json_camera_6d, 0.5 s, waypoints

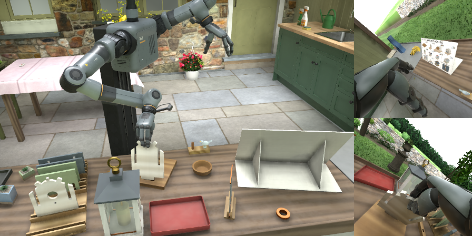R -129 111 1176, -3 99 13, -24 12 -96, 3, tips 17 37 123, 24 56 124, 6 56 124, -14 43 56. L 193 -314 1301, 3 88 47, -92 -15 35, 96, tips 17 13 122, 29 -106 123, 6 -107 125, -18 -107 121. Base. Camera 1640, -3 -88 -47
{"right": {"position": [-0.129, 0.111, 1.176], "rotation": [0.970, 0.058, -0.237, -0.242, 0.117, -0.963], "gripper": 0.003, "thumb": [0.017, 0.037, 0.123], "index": [0.024, 0.056, 0.124], "middle": [0.006, 0.056, 0.124], "ring": [-0.014, 0.043, 0.056]}, "left": {"position": [0.193, -0.314, 1.301], "rotation": [-0.380, 0.447, -0.810, -0.924, -0.153, 0.349], "gripper": 0.096, "thumb": [0.017, 0.013, 0.122], "index": [0.029, -0.106, 0.123], "middle": [0.006, -0.107, 0.125], "ring": [-0.018, -0.107, 0.121]}, "base": [0.000, 0.000, 0.000]}

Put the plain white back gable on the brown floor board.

{"right": {"position": [-0.135, 0.127, 1.146], "rotation": [0.968, 0.084, -0.237, -0.251, 0.329, -0.910], "gripper": 0.000, "thumb": [0.022, 0.068, 0.108], "index": [0.023, 0.039, 0.117], "middle": [0.006, 0.040, 0.116], "ring": [-0.013, 0.042, 0.057]}, "left": {"position": [0.192, -0.314, 1.300], "rotation": [-0.380, 0.447, -0.810, -0.924, -0.153, 0.350], "gripper": 0.096, "thumb": [0.017, 0.013, 0.122], "index": [0.029, -0.106, 0.123], "middle": [0.006, -0.107, 0.125], "ring": [-0.018, -0.107, 0.121]}, "base": [0.000, 0.000, 0.000]}
